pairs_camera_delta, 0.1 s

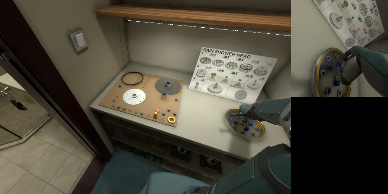R 531 128 635, 22 73 64, 45 -66 60, 4, tips 19 33 106, 19 59 108, 7 44 64. Base. Camera 581, 0 -70 -72

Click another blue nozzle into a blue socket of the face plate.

position x=+0 y=+0 z=+0 rotation rx=+0.0 ry=-0.1 rz=+0.0 grip=-4 thumb thumb_x=+0 thumb_y=+2 thumb_z=-1 index index_x=+1 index_y=-4 index_z=-2 middle middle_x=+0 middle_y=+0 middle_z=+0
